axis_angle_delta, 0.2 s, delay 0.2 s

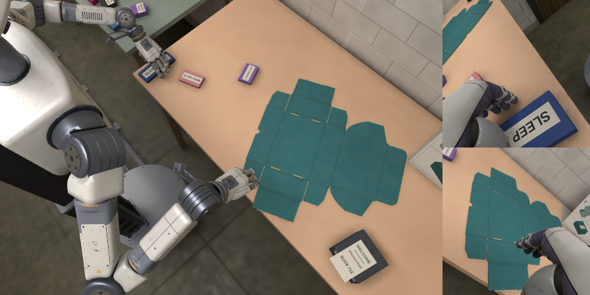R 277 -408 1020, 0 0 -100, 100 0 0, 96, tips 15 -12 123, 21 106 124, 4 106 125, -13 107 122, -28 104 102. L 410 242 819, 0 0 -100, -4 100 0, 90, tips 15 6 125, 21 -100 126, 4 -99 126, -12 -99 122, -27 -96 107. Camera 140 -618 1933, 20 33 -92, 75 -66 -7

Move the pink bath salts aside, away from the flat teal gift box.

right position: 0.0 0.0 0.0
left position: 0.3 -0.5 4.2; rotation: 0.00 -0.02 1.00 3.5; gripper: 9.6; thumb: 0.0 0.4 -0.1; index: 0.0 -0.5 -0.1; middle: 0.0 -0.5 0.0; ring: 0.0 -0.6 0.0; little: -0.1 -0.7 -0.4
